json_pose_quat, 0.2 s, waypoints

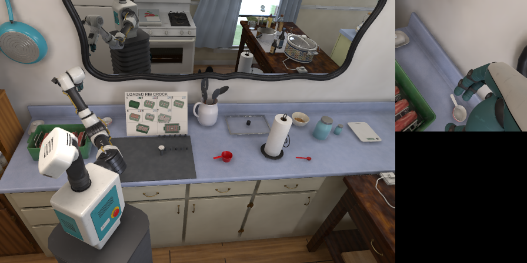R 541 -531 376, 2 4 -100, 82 -58 -1, 42, tips 15 18 125, 24 75 126, 6 75 125, -10 40 66, -21 39 59. Base. Camera -556 392 1312, 26 -70 -66, -91 -40 7
{"arm": {"position": [0.541, -0.531, 0.376], "rotation": [0.012, -0.888, -0.459, -0.016], "gripper": 0.042, "thumb": [0.015, 0.018, 0.125], "index": [0.024, 0.075, 0.126], "middle": [0.006, 0.075, 0.125], "ring": [-0.010, 0.040, 0.066], "little": [-0.021, 0.039, 0.059]}, "base": [0.000, 0.000, 0.000]}

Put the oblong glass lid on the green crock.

{"arm": {"position": [0.528, -0.531, 0.382], "rotation": [0.009, -0.888, -0.459, -0.018], "middle": [0.006, 0.076, 0.125], "ring": [-0.010, 0.040, 0.065], "little": [-0.021, 0.039, 0.060]}, "base": [-0.094, 0.011, -0.041]}
